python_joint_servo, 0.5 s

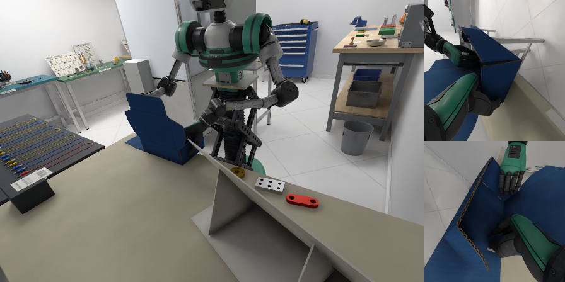R joints 30 23 -26 88 55 -70 -57, 531 -110 818, 21 -4 -98, 26 97 2, 0, tips 14 39 124, 22 51 124, 5 50 123, -12 49 120, -27 51 109. L joints 25 34 -35 102 48 -50 -78, 541 108 839, 71 8 -70, 4 99 16, 18, tips 19 -44 121, 21 -80 125, 4 -74 125, -12 -73 121, -28 -76 109. Torso joints 283. Base. Camera 1091 649 1333, -69 -52 -51, -54 83 -11
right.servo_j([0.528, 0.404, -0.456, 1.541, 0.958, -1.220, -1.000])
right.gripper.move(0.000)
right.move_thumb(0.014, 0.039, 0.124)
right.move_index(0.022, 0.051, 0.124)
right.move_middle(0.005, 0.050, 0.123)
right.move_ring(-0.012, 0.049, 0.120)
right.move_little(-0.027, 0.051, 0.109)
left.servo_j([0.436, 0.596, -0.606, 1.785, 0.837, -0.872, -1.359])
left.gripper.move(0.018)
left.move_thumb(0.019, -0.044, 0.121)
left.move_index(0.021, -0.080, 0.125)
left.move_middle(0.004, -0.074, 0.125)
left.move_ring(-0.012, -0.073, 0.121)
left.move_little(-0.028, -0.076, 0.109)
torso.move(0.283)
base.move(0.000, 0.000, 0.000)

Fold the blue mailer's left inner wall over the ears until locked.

right.servo_j([0.524, 0.396, -0.469, 1.505, 0.952, -1.209, -1.021])
right.move_thumb(0.018, 0.069, 0.109)
right.move_index(0.020, 0.038, 0.118)
right.move_middle(0.005, 0.046, 0.121)
right.move_ring(-0.011, 0.047, 0.120)
left.servo_j([0.438, 0.610, -0.599, 1.776, 0.859, -0.871, -1.375])
left.gripper.move(0.003)
left.move_thumb(0.019, -0.064, 0.111)
left.move_index(0.021, -0.063, 0.122)
left.move_middle(0.005, -0.065, 0.122)
left.move_ring(-0.013, -0.071, 0.122)
left.move_little(-0.028, -0.075, 0.109)
